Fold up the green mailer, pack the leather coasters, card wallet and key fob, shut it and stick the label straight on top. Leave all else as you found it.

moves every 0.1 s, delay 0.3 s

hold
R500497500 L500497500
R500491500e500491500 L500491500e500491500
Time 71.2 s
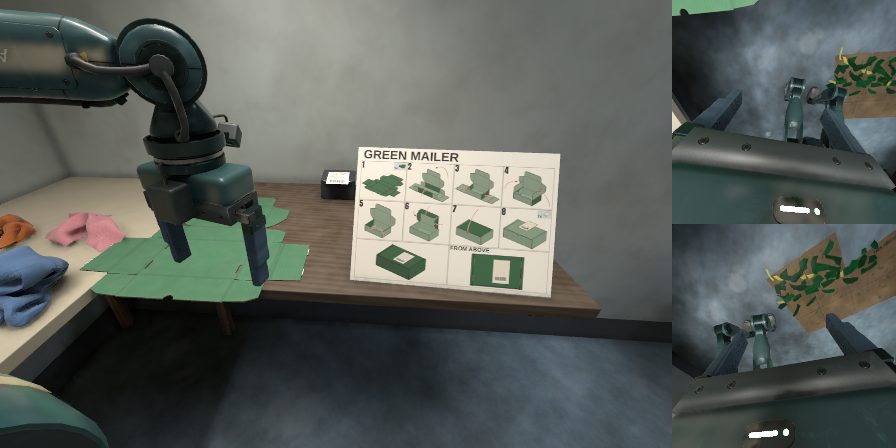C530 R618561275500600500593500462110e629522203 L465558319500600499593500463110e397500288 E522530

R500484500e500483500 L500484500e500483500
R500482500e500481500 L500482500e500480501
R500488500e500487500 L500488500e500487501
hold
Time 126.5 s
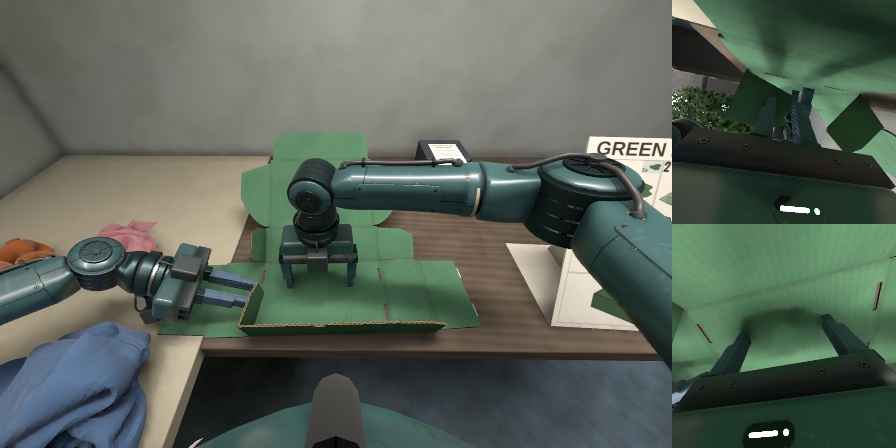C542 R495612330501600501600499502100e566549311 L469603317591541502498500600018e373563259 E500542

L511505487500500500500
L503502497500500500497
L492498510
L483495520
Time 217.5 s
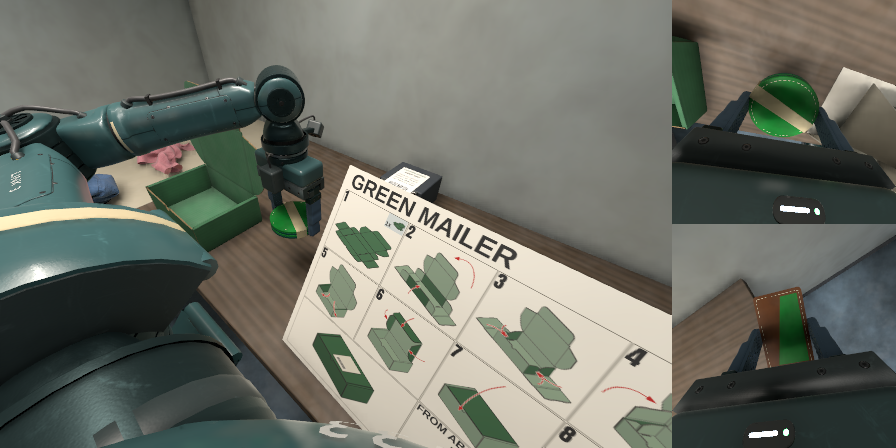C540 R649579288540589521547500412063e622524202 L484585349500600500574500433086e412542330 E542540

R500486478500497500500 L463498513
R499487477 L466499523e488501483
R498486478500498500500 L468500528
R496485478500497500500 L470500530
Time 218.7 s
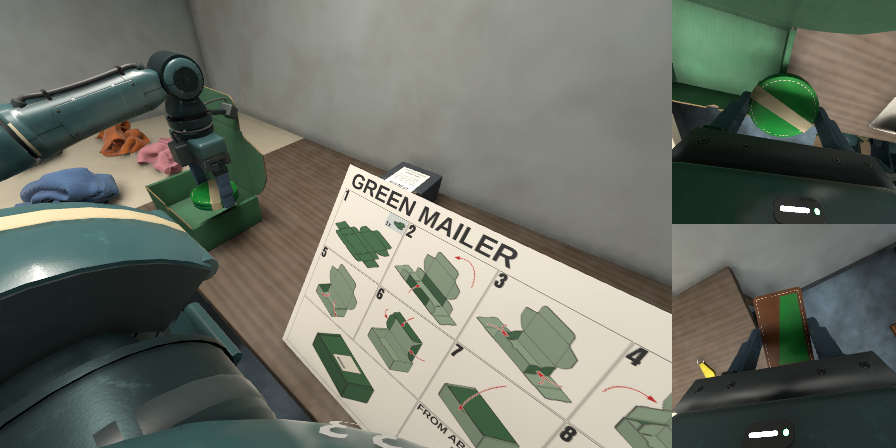C540 R646560259537589526558500418063e619524172 L441583369500600499574499433086e395540310 E542540

R491486480500497500500 L471500529
R491485479500497500500 L471502529
R491485479 L471505528
R491485480500498500500 L475514527
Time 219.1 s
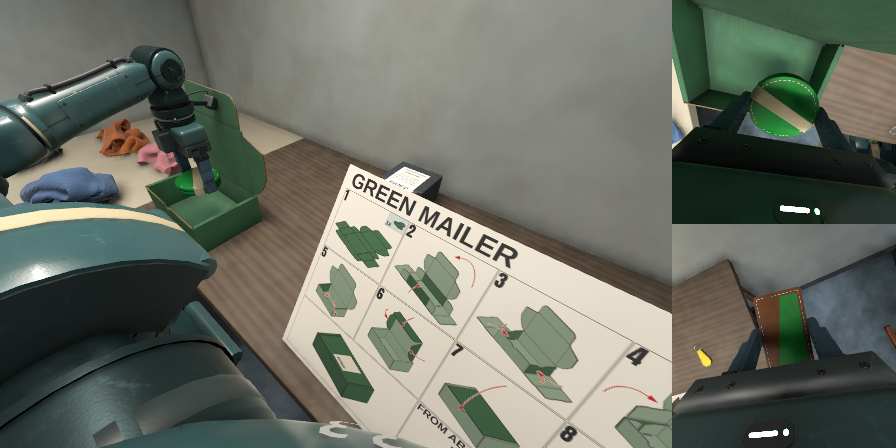C540 R642555252536589528561500421063e616525164 L430583380500600499575500433086e397540314 E542540

R491485480500497501500 L481523524
R491485480499497501500 L490532517
R491485480499497500500 L497538510
R491485480500497500500 L502541506
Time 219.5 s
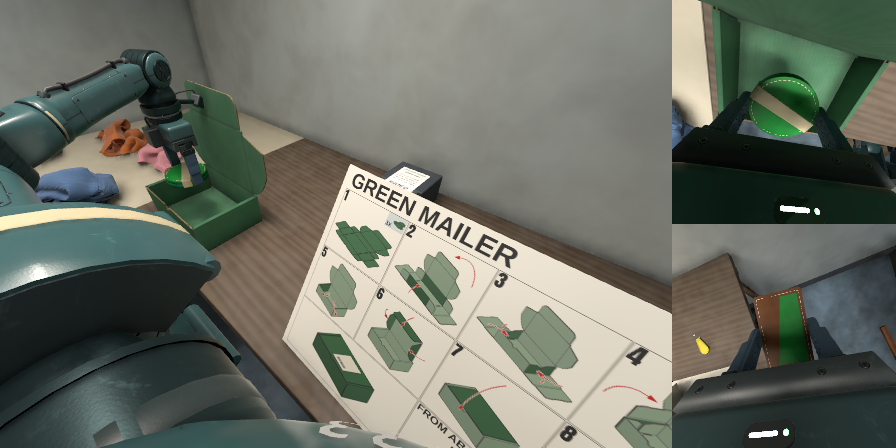C540 R638548242535589529564500423063e614528158 L417587393500600499575500433086e401541319 E542540

R492487481500497500500 L503538504
R495491488 L502524502
hold
hold
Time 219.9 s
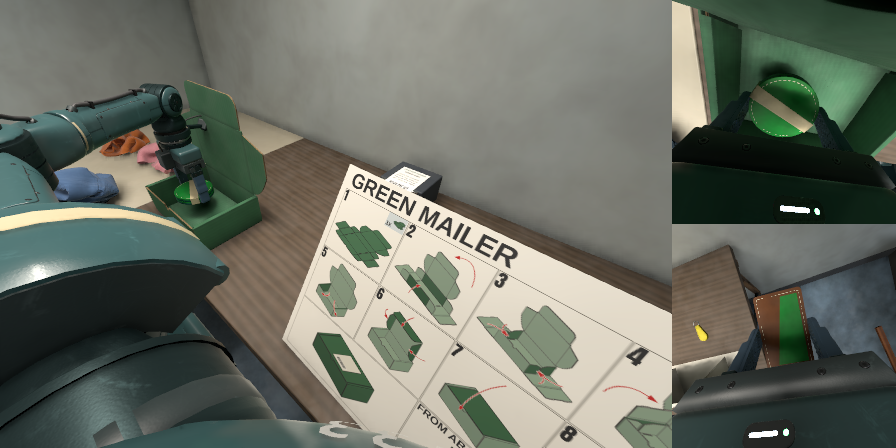C540 R634541234533589531567500426063e612530153 L416603397500600500575500433086e405542323 E542540

L501499500
R500500500
hold
L500502500
L500507500
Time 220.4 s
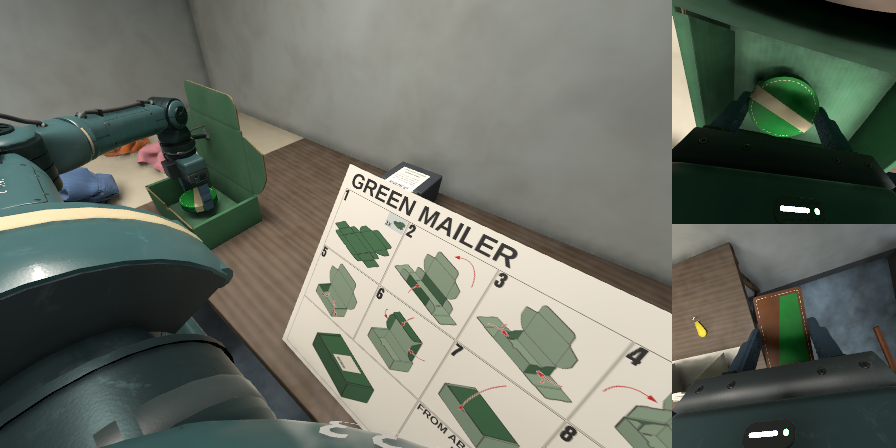C540 R633540232533589531568500427063e611531152 L417607398500600500575500433086e405542324 E542540

L500511500500501500500
L500512501
L500509500500500499510
L500505500
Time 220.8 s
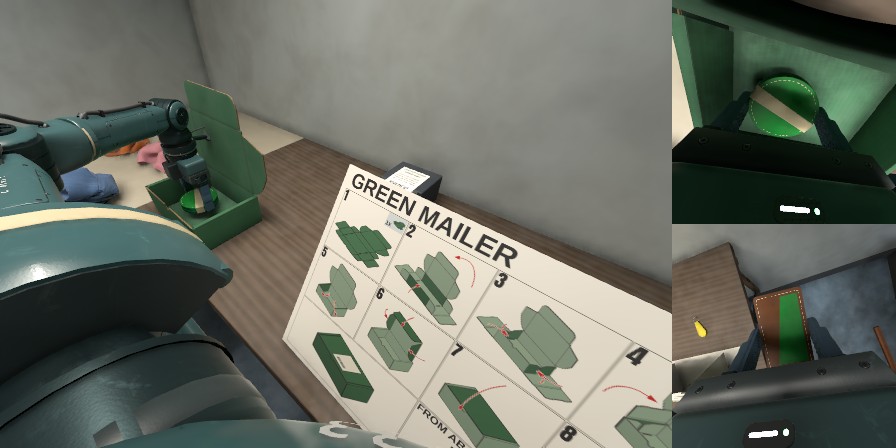C540 R633540232533589530568500427063e611531152 L417609398500600500575500433086e406542324 E542540

hold
hold
hold
hold
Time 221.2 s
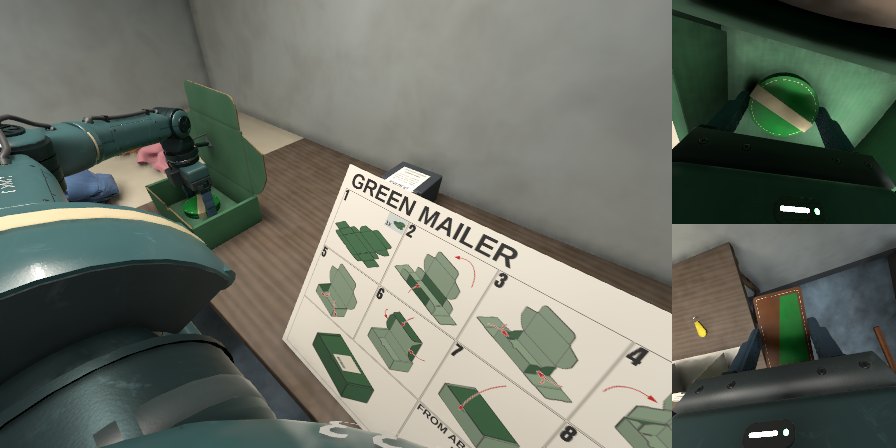C540 R633540232533589530568500427063e611531152 L417613398500600500574500433096e406543325 E542540

L499482498
L498464497
L496455496
L499456494
R500500500 L504459489
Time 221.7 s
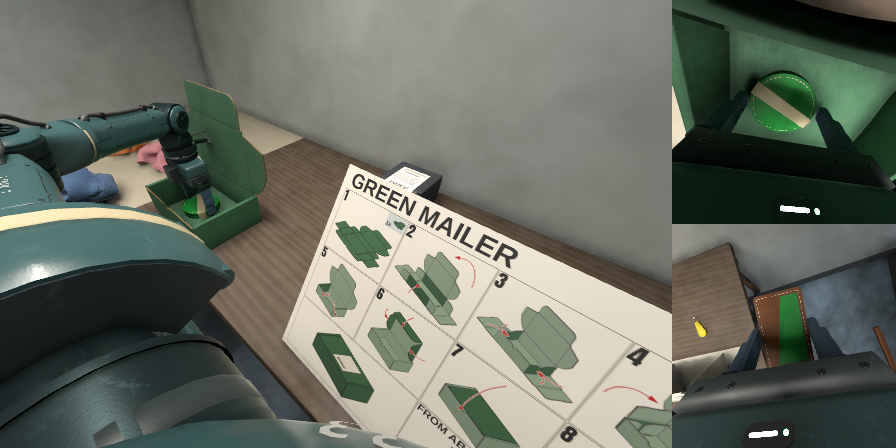C540 R633540232533589530568500427063e611531151 L417608397500600500574500433096e406542324 E542540

L511464484
L520474478e489500487
L527484473e488503485
L530493470
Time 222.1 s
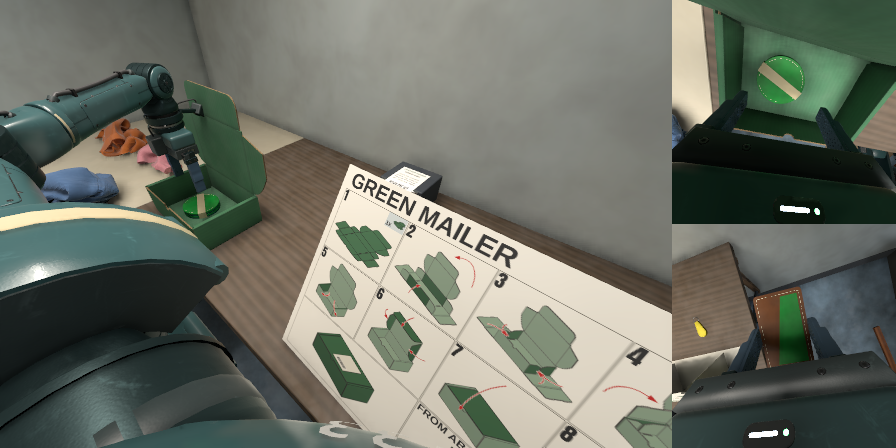C540 R633540232533589530568500427063e611531152 L417590394500600500574500433096e403540321 E542540

L532499469500500500497
L533501469
L533501470499500499497
L533501470
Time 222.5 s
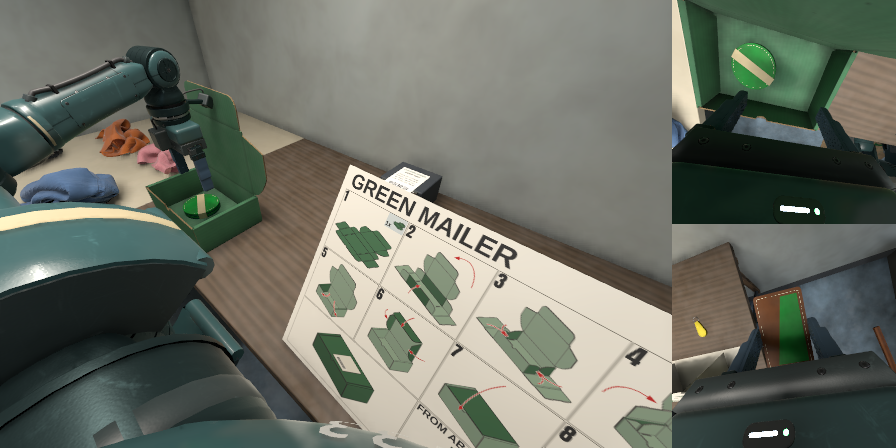C540 R633540232533589530568500427063e611531151 L428584382500600501574501433095e398541315 E542540

L533501469
L533500469
L533500470500500500495
L533500470
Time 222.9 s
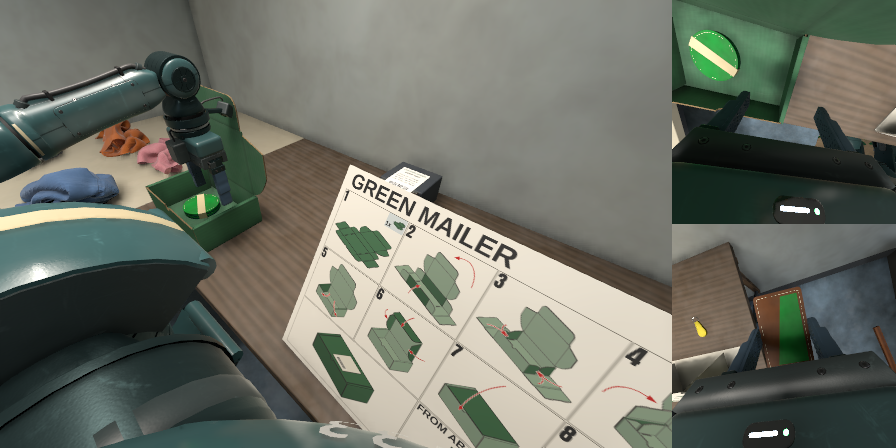C540 R633540232533589530568500427063e611531151 L440584371500600501574500433090e396540311 E542540

L533500470499500499497e503502506
L533500470e506504510
L534500472
L537501479
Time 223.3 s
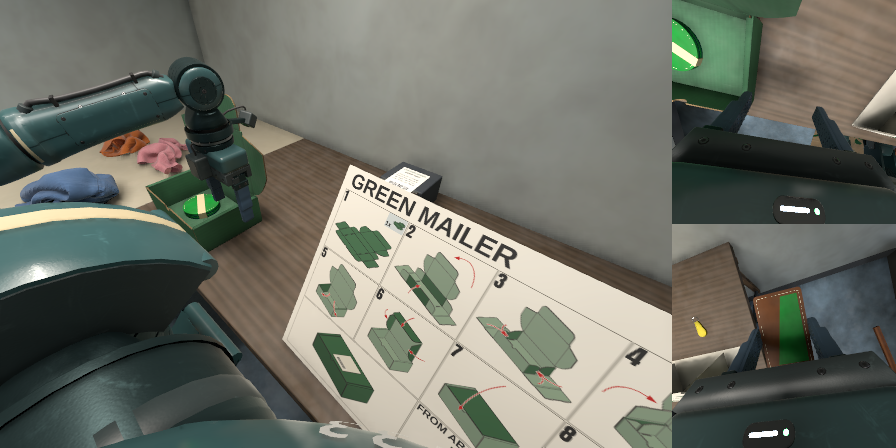C540 R633540232533589530568500427063e611531151 L455584356500600501574501433082e395540311 E542540

L540502488500501500495
L541503503
L538504517499500500497
L534504526
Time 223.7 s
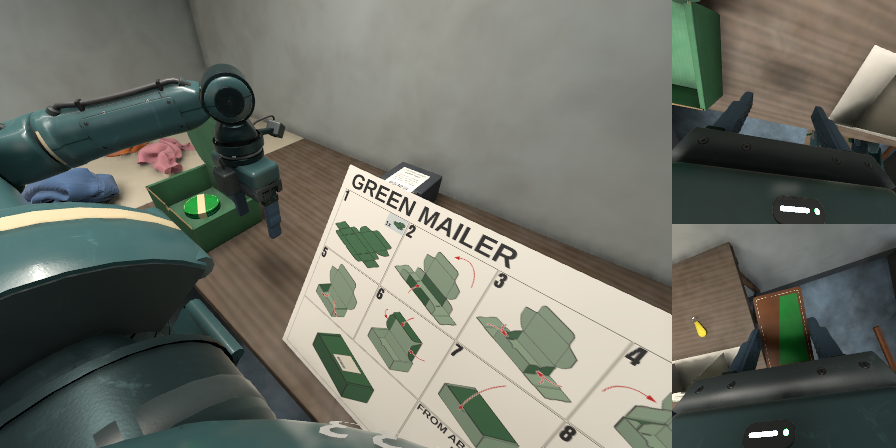C540 R633540232533589530568500427063e611531152 L470584346500600501574500433078e399541317 E542540

L532504530500500499497
L531504532
L530504532
L530504532500500500500e534501521
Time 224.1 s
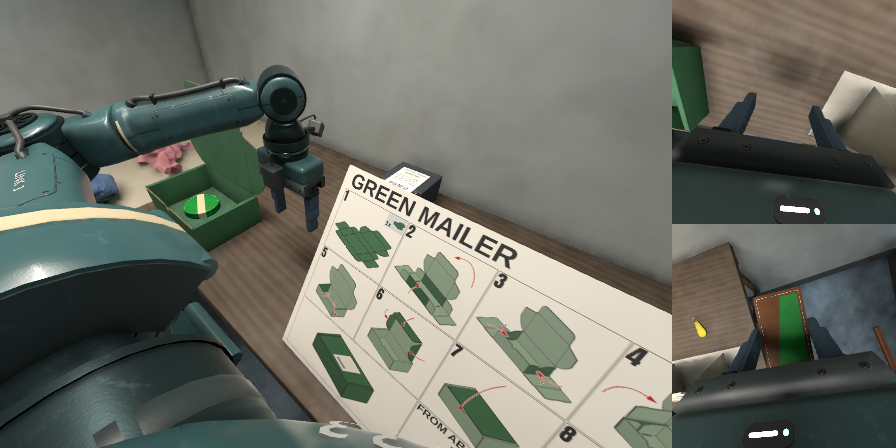C540 R633540232533589530568500427063e611531151 L485586353500600500574500433071e412542331 E542540

L531504531500500500495e536499519
L533504528500500501500
L536505523
L539507510499500501500
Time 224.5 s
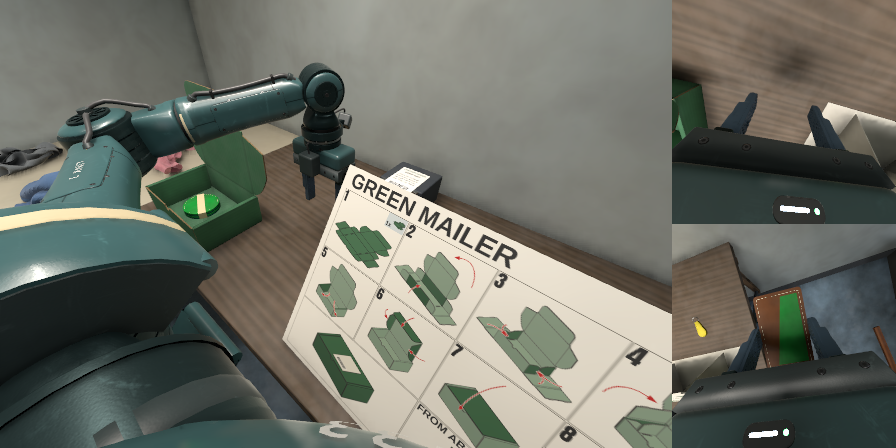C540 R633540232533589530568500427063e611531151 L498587366500600499574500433067e427543340 E542540

L540508498
L538508485
L536507477500500500500
L535507473499500501500
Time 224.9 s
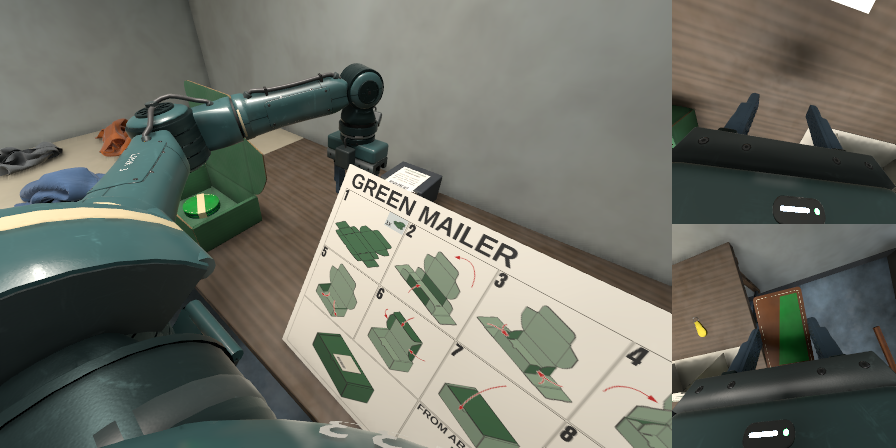C540 R633540232533589530568500427063e611531151 L514589373498600498574500433066e444544346 E542540

L534507472e527502502
L534508472e527501501
L532507474499500500500
L520504483
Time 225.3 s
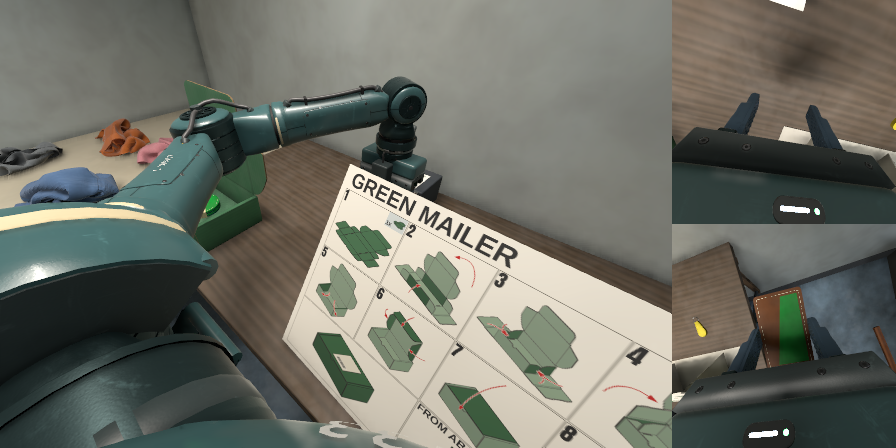C540 R633540232533589530568500427063e611531151 L529593364497600497574501433066e456546348 E542540

hold
L500500500500500500500
hold
hold
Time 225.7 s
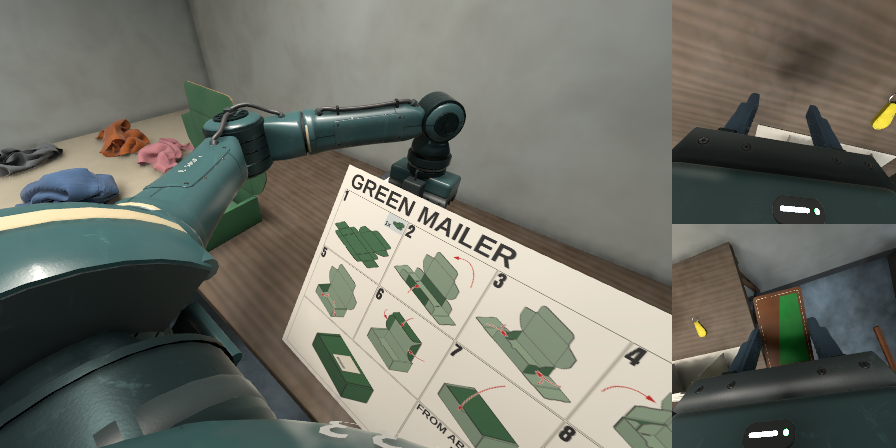C540 R633540232533589530568500427063e610531151 L539595355496600497574501433066e466547348 E542540

hold
L500500500e499488501
Re499498499 Le499477500
Le500473500
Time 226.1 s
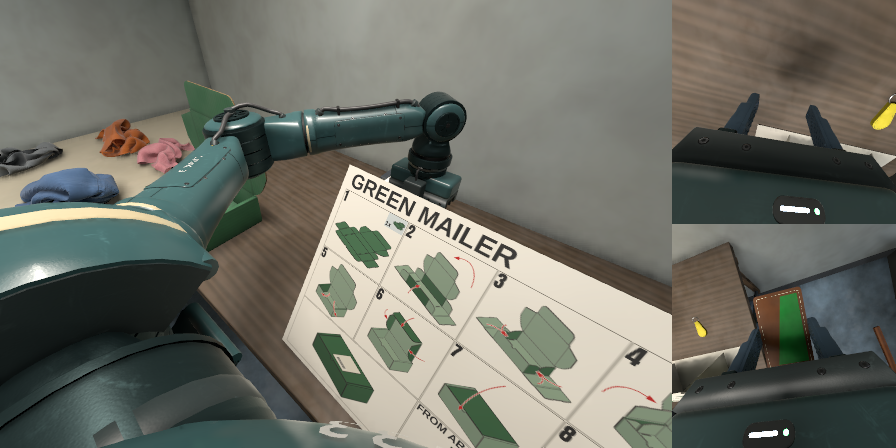C540 R633540232533589530568500427063e611531151 L540595355496600497574501433066e467547348 E542540

L501499499e502473499
Le501471497
Le503472496
Le504472495
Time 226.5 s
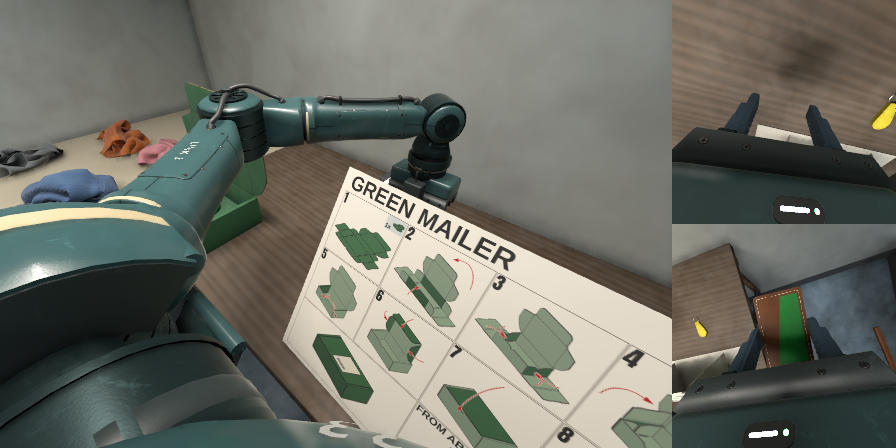C540 R633540232533589531568500427063e610531151 L539596355496600497574501433066e467540348 E542540

Le506472494
Le507473493
L501500500e508474492
L501500500500501500500e510473490
